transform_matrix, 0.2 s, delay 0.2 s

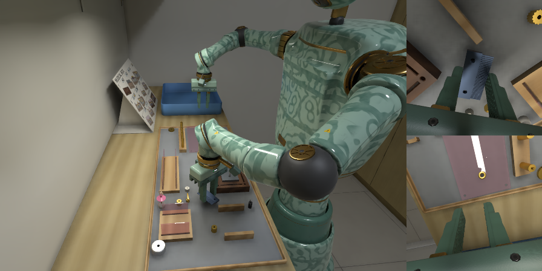R 398 -334 139, 0 0 -100, 100 -1 0, 27. L 436 155 46, -1 1 -100, 81 59 0, 32. Base. Camera 528 703 570, -11 -86 -49, -99 11 3
right matrix: 0.014 1.000 0.003 0.398 1.000 -0.014 0.003 -0.334 0.003 0.003 -1.000 0.139; gripper: 0.027
left matrix: -0.587 0.810 -0.006 0.436 0.810 0.587 0.007 0.155 0.010 -0.001 -1.000 0.046; gripper: 0.032
base: 0.000 0.000 0.000

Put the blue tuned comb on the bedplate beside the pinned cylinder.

left matrix: -0.086 0.996 -0.012 0.447 0.996 0.086 0.002 0.130 0.003 -0.012 -1.000 0.050; gripper: 0.026
